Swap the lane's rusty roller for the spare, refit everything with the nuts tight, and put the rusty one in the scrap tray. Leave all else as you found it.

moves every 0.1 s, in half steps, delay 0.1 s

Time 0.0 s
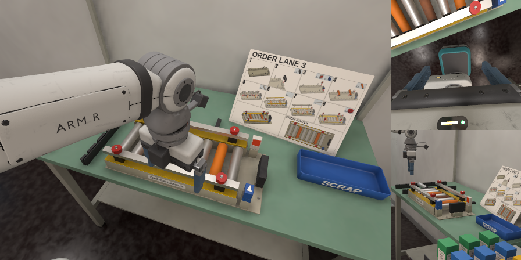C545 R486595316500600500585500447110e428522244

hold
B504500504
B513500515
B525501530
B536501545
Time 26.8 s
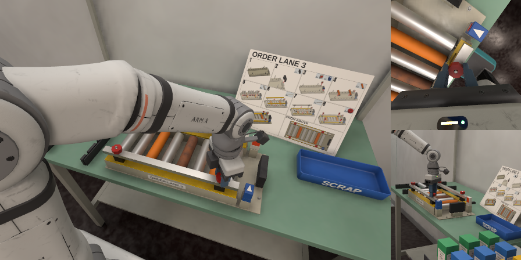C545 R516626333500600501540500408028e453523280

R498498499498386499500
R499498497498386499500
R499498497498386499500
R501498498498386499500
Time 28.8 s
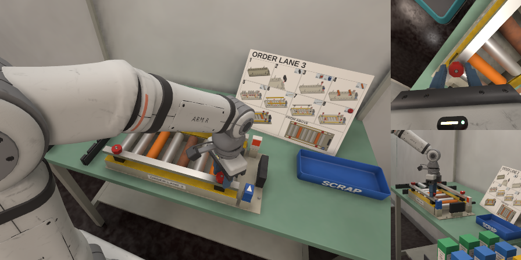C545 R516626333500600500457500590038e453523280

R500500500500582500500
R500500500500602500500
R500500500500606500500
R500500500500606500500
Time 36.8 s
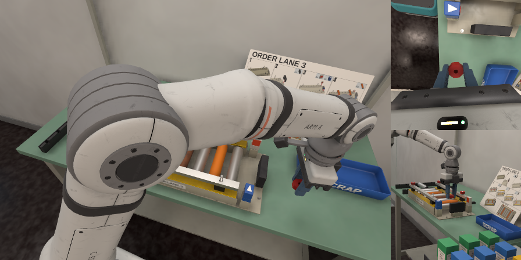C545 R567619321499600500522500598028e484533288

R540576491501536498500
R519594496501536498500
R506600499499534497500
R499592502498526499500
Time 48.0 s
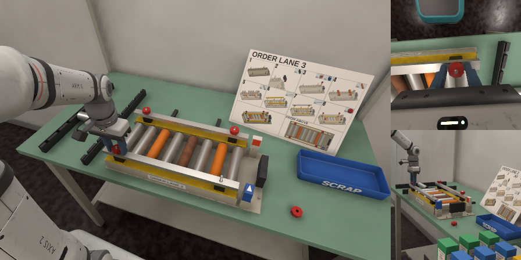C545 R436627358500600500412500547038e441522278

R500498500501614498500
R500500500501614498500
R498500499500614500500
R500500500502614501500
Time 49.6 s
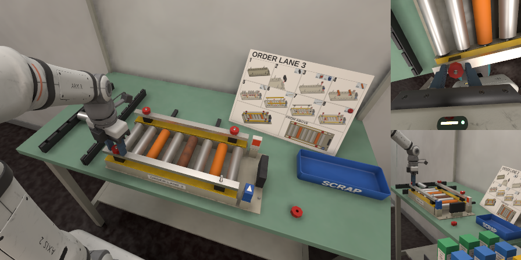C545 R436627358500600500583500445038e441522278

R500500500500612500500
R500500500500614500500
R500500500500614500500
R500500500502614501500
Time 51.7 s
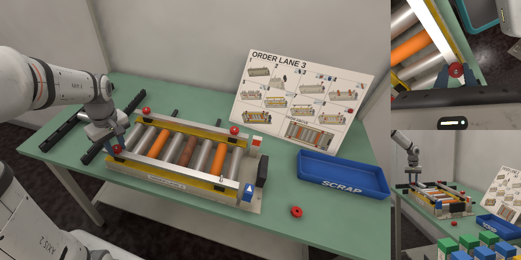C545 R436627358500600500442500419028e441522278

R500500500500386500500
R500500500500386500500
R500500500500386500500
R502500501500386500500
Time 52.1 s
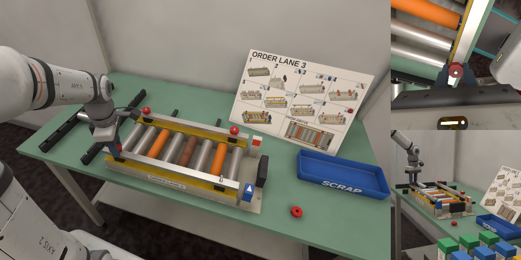C545 R436627358500600500521500402028e441522278

R502500501500386500500
R502500501500386500500
R500500500500386500500
R500500500500386500500
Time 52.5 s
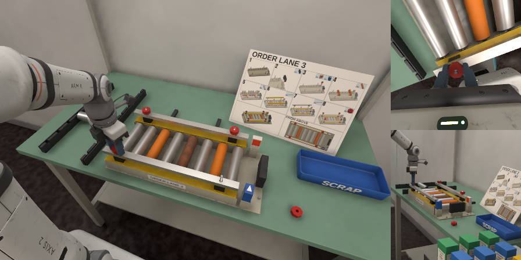C545 R436627358500600500586500450028e441522278

R500500500500386500500
R500500500500386500500
R500500500500386500500
R500500500500386500500
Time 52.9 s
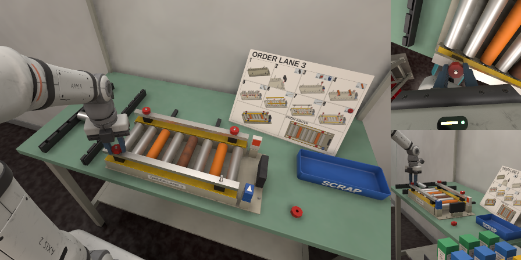C545 R436627358500600500592500540028e441522278

R500500500500386500500
R500500500500386500500
R500500500500386500500
R500500500500386500500
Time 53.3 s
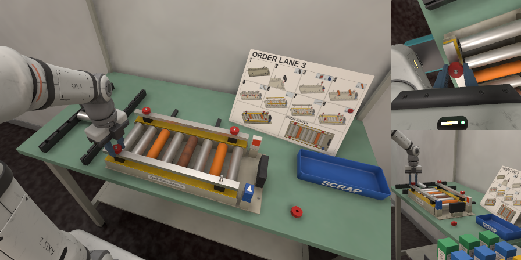C545 R436627358500600500532500595028e441522278

R500500500500386500500
R500500500500386500500
R500500500500386500500
R500500500500386500500
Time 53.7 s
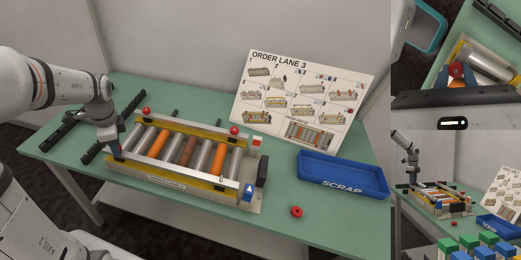C545 R436627358500600500451500587028e441522278

R500500500501386498500
R500500500501392498500
R500500500500426500500
R500500500501462498510
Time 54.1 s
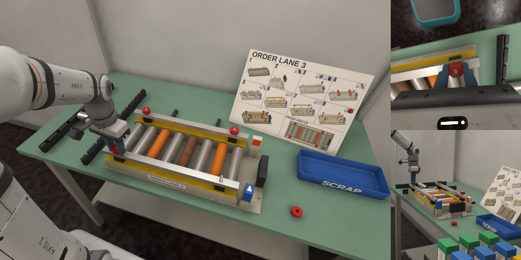C545 R436627358500600500404500527028e441522278

R500500500501484498500
hold
R500500500500500500500
R500500500500508500500
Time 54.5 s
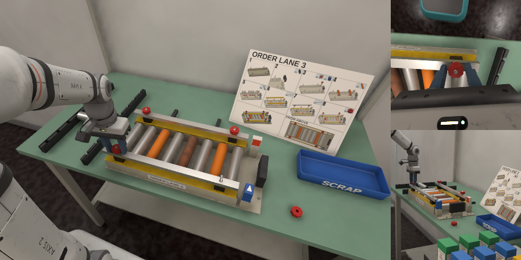C545 R436627358500600500401500516038e441522278

R502500501500546500500
R500500500500588500500
R500498500500610500500
R500498500500614500500
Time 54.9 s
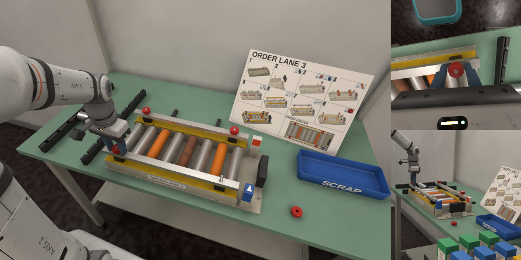C545 R436627358500600500412500547038e441522278

R500500500500614500500
R500500500500614500500
R500500500500614500500
R500500500500614500500
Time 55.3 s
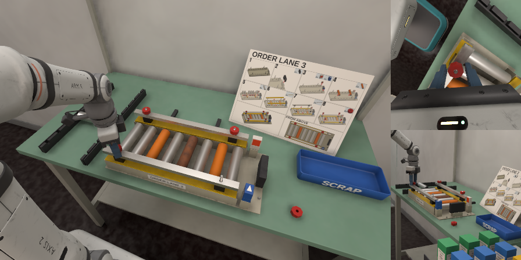C545 R436627358500600500486500599038e441522278

R500500500500614500500
R500500500500614500500
R500500500500614500500
R500500500500612500500
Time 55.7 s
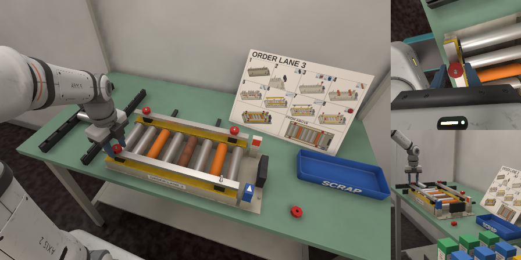C545 R436627358500600500564500577038e441522278

R500500500500612500500
R500500500500614500500
R500500500500614500500
R500498500500614500500
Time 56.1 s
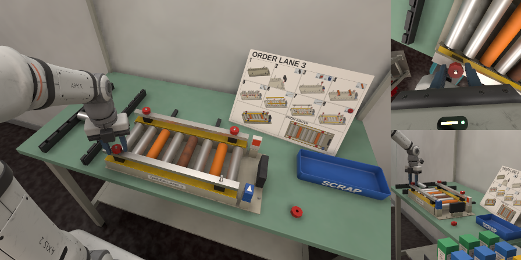C545 R436627358500600500599500515038e441522278

R500498500500614500500
R500500500502614501500
R500500500502614501500
R500500500500614500500
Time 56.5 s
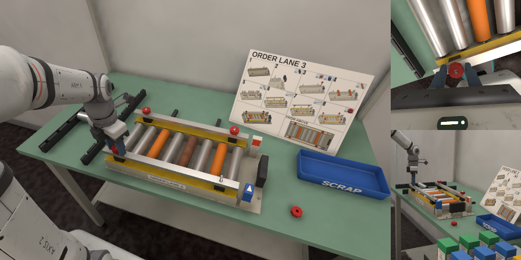C545 R436627358500600500577500437038e441522278

R500500500500614500500
R500500500500612500500
R500498500500612500500
R500500500500614500500
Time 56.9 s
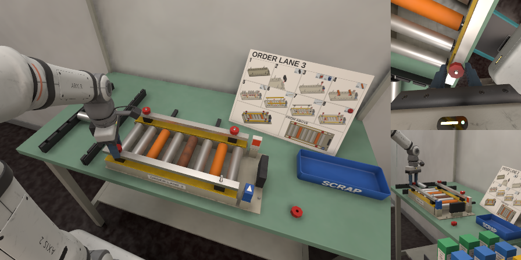C545 R436627358500600500495500400038e441522278

R500500500500614500500
R500500500500608500500
R500500500500576500500
R500500500500538500461
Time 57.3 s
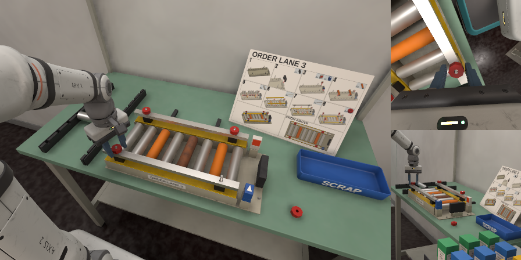C545 R436627358500600500425500433038e441522278

R500500500501514498500
R500500500501506498500
hold
hold
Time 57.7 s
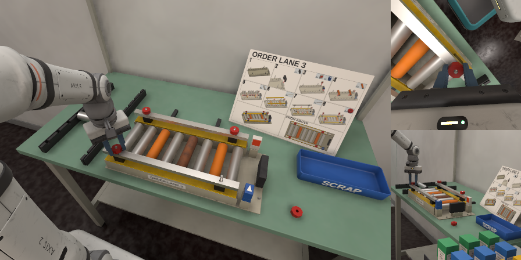C545 R436627358500600500418500442029e441522278

hold
hold
R500500500500452500500
R500500500500406500500
R500500500500388500500
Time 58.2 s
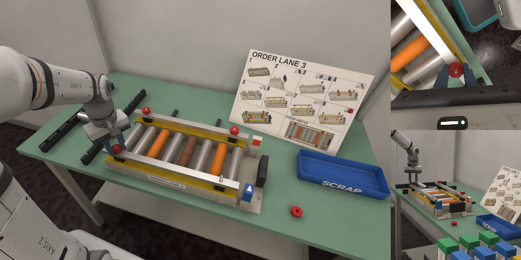C545 R436627358500600500442500419028e441522278

R500500500500388500500
R500500500500386500500
R500500500500386500500
R500500500498386499500
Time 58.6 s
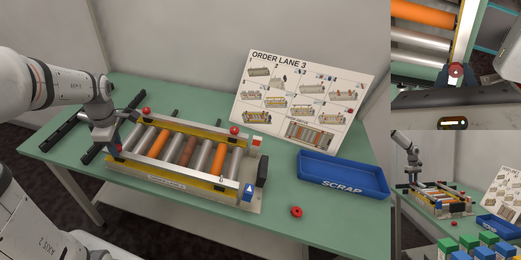C545 R436627358500600501510501401028e441522277

R502500501498386499500
R502500501498386499500
R502500501498386499500
R502500501498386499500
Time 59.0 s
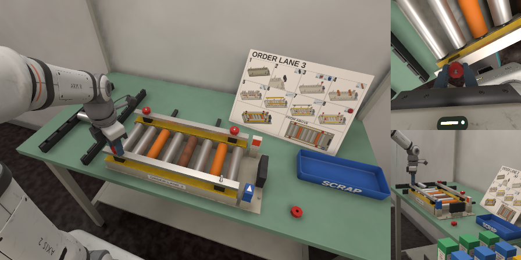C545 R436627358500600500581501441028e441522277

R502500501498386499500
R502500501498386499500
R500500500500386500500
R500500500501386498500
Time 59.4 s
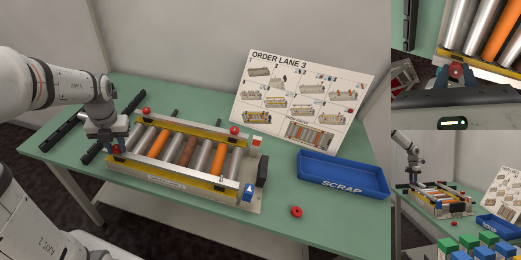C545 R436627358499600500595500530028e441522277

R500500500501386498500
R500500500500386500500
R500500500500386500500
R500500500501386498500
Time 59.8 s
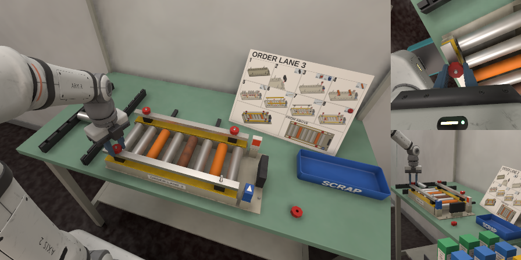C545 R436626358500600500551500586028e441522278

R500500500501386498500
R500500500500386500500
R500500500500386500500
R500500500501386498500
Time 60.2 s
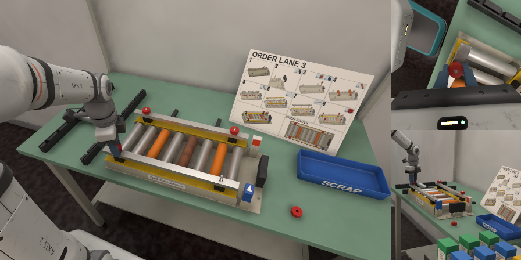C545 R436626358500600500470500595028e441522278

R500500500501386498500
R500500500500386500500
R500500500500392500500
R500500500500424500500
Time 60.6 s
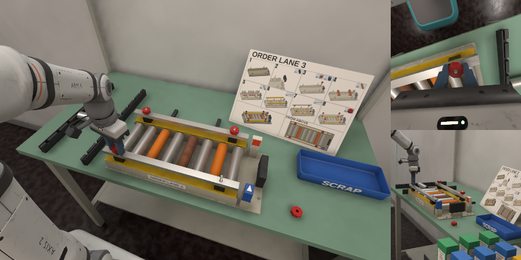C545 R436626358500600500409500542028e441522278

R500500500500460500510
hold
hold
R500500500500500500500
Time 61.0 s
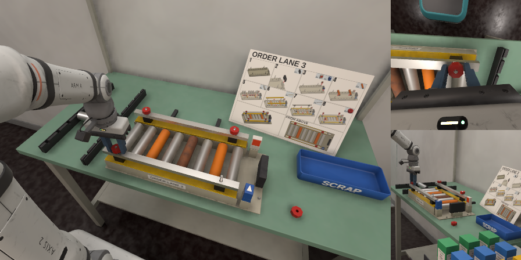C545 R436626358500600500401500517038e441522278

R500498500500508500500
R500498500500546500500
R500500500500588500500
R500500500500608500500
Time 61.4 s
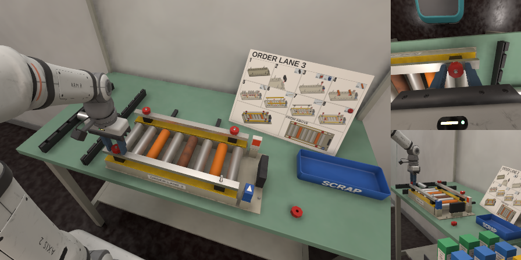C545 R436626358500600500412500547038e441522278

R500500500500614500500
R500500500501614498500
R500500500501614498500
R500500500500614500500
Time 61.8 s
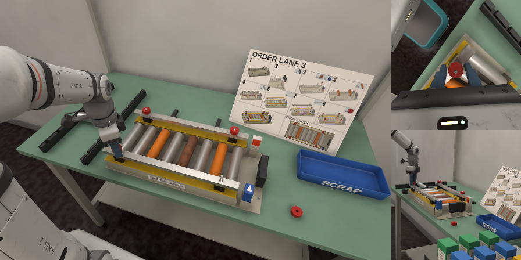C545 R436626358500600500476500597038e441522277

R500500500500614500500
R500500500500614500500
R500498500500612500500
R500498500502612501500
